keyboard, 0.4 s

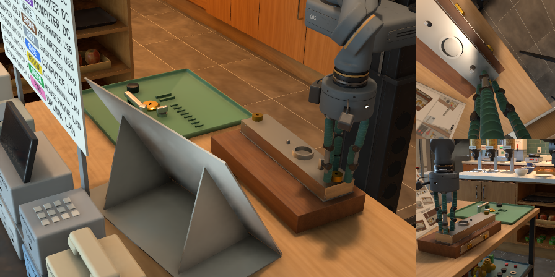R 264 650 1026, -1 100 -1, 87 1 50, 31. Camera 1567, 0 49 87, 100 -1 0

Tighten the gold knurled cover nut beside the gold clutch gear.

> i1 q51
